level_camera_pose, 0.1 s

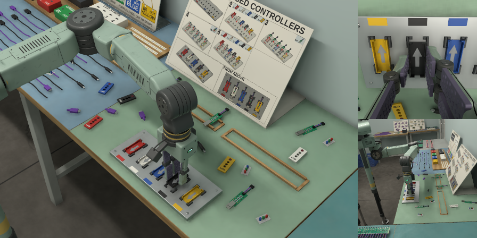R -6 959 801, 0 100 0, -69 0 73, 23. Base. Camera 1006, 0 69 72, 100 0 0
R499740450500600500431500573023 B500500500

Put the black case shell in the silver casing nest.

R499742450500600501432500573018
